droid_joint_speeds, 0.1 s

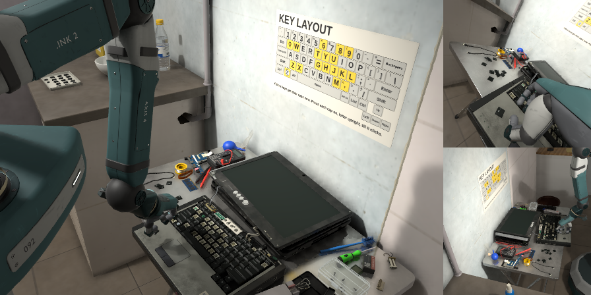R joints -66 72 125 -55 13, 200 364 54, -11 9 -99, 57 82 1, 14, tips 17 26 106, 18 68 107, 7 43 74. Torso joints 753. Base. Camera 387 -313 695, -4 86 -51, 100 5 0

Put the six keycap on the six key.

[-0.14, 0.20, -0.18, -0.03, 0.00, 0.85, 0.000, 0.000, 0.000, 0.000, 0.000, 0.000, 0.000, 0.000, 0.000, 0.000, 0.000, 0.000, 0.00]
